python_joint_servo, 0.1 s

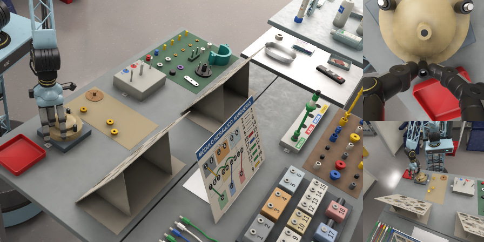R joints -5 21 -37 132 24 33 -5, 468 -212 98, 0 0 -100, 71 -71 0, 9, tips 0 -18 175, 30 94 176, 0 15 178, -30 94 176. Torso joints 499. Base. Camera 1143 -1217 1239, -13 73 -67, 93 33 18
arm.servo_j([-0.088, 0.366, -0.645, 2.310, 0.413, 0.576, -0.092])
arm.gripper.move(0.009)
arm.move_thumb(0.000, -0.018, 0.175)
arm.move_index(0.030, 0.094, 0.176)
arm.move_middle(0.000, 0.015, 0.178)
arm.move_ring(-0.030, 0.094, 0.176)
torso.move(0.499)
base.move(0.000, 0.000, 0.000)

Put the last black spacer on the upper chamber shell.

arm.servo_j([-0.058, 0.392, -0.613, 2.318, 0.451, 0.541, -0.126])
arm.gripper.move(0.000)
arm.move_thumb(0.000, -0.002, 0.169)
arm.move_middle(0.000, -0.011, 0.166)
